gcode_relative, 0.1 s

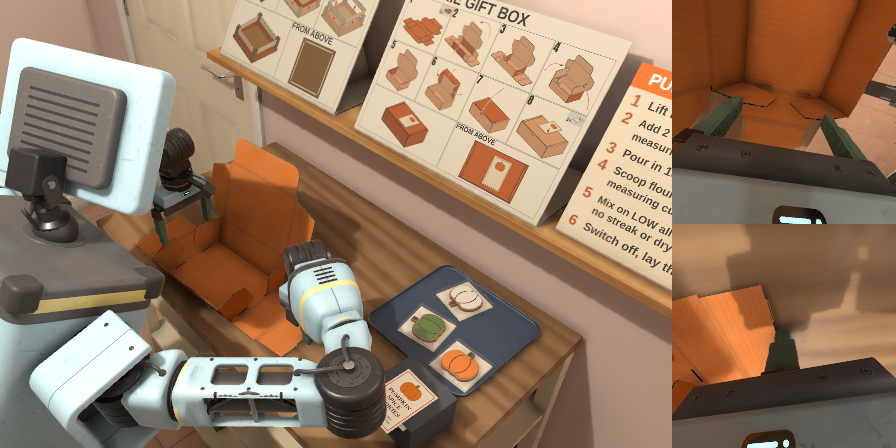R 438 -264 872, 0 0 -100, 0 -100 0, 0. L 436 121 948, -2 0 -100, -100 0 2, 109. Base. Camera -115 -842 1815, 58 52 -63, 67 -74 0

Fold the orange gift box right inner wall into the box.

T1 G91 G1 X0.2 Y0.5 Z2.0 A0.7 B-0.2 C0.0 S0.0
T2 G91 G1 X0.0 Y0.0 Z0.0 A0.0 B0.0 C0.0 S110.0
